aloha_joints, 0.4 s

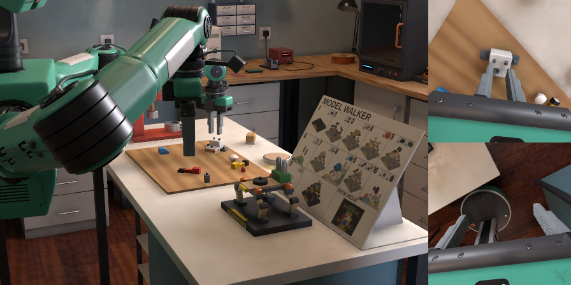R joints 133 66 -101 125 -59 103 -110, 398 -297 1111, 0 0 -100, -14 -99 0, 110. L joints 96 63 -103 68 96 -84 -130, 643 588 878, 0 0 -100, 72 -70 0, 22. Torso joints 547. Base. Camera 215 -1369 1425, 20 94 -28, 98 -21 -1
[1.682, 1.091, -1.804, 1.180, 1.669, -1.464, -2.266, 0.20, 2.313, 1.144, -1.756, 2.187, -1.035, 1.789, -1.924, 1.00, 0.547, 0.000, 0.000, 0.000]

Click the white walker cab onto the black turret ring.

[1.640, 1.086, -1.801, 1.169, 1.667, -1.426, -2.272, 0.49, 2.313, 1.144, -1.756, 2.187, -1.035, 1.789, -1.924, 1.00, 0.547, 0.000, 0.000, 0.000]
